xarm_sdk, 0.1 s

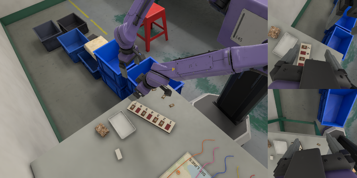R 565 -276 123, 0 0 -100, -90 -44 0, 94. L 602 -139 122, 25 -47 -85, -89 -45 -1, 94. Camera 785 286 770, -21 -55 -81, -87 48 -10
right.set_servo_cartesian([565.4, -275.8, 122.8, 179.9, -0.1, -63.7])
right.set_gripper_position(848)
left.set_servo_cartesian([602.3, -139.5, 121.7, -179.4, -32.2, -63.5])
left.set_gripper_position(848)

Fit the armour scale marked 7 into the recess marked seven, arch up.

right.set_servo_cartesian([566.0, -275.7, 122.4, 179.9, -0.1, -63.7])
left.set_servo_cartesian([596.5, -139.9, 127.8, -179.8, -31.9, -63.4])
